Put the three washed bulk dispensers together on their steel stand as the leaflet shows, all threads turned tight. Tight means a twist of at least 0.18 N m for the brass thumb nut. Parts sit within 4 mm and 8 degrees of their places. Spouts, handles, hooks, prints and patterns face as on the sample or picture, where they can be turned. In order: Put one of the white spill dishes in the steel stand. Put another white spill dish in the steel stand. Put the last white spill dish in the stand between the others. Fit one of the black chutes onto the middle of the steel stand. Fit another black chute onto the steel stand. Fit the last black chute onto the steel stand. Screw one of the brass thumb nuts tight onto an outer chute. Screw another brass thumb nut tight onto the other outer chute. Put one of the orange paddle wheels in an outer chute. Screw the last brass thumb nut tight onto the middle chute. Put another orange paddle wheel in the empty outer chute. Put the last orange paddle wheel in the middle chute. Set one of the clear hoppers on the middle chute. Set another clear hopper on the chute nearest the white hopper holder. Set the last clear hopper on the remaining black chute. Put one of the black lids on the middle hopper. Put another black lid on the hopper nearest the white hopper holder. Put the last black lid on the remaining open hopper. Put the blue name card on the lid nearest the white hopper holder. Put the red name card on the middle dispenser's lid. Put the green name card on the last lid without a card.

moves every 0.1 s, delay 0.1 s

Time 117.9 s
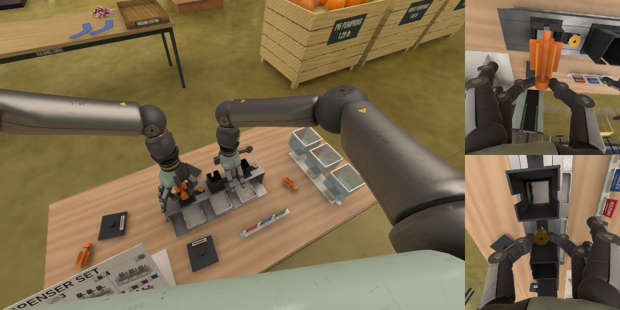C553 R496672355500600501545501411019t500479644i523578645m500515646r477579645e557568328 L458657322510598482589499546019t500518644i523422645m500482646r477422645e397547302

R500510498498499500500
R500512498
R500511498
R501509498
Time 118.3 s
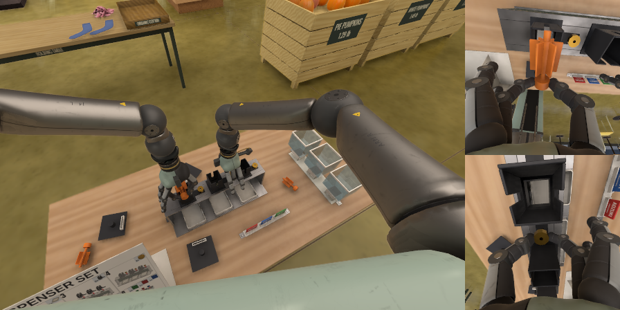C553 R496677355500600499546499411019t500479644i523578645m500515646r477579645e556571327 L458657322510598482589499546019t500518644i523422645m500482646r477422645e397547302

R501506499
R501502499
R501500499
hold
